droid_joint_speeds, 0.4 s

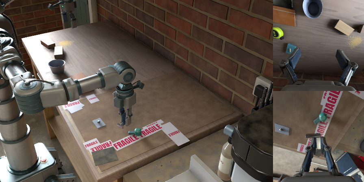R joints 105 99 -101 90 -92 93 -25, 316 -656 1002, 0 0 -100, 30 -96 0, 12. L joints 107 28 -87 101 -74 97 -106, 447 70 1137, 0 0 -100, 0 100 0, 96. Torso joints 393. Base. Camera -183 -1422 1760, 48 67 -56, 81 -59 -1

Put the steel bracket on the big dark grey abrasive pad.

[0.01, 0.52, 0.02, 0.16, -0.10, 0.01, -0.36, 1.00, -0.01, 0.00, -0.01, 0.00, -0.01, -0.01, -0.01, 0.00, 0.006, 0.000, 0.000, 0.000]
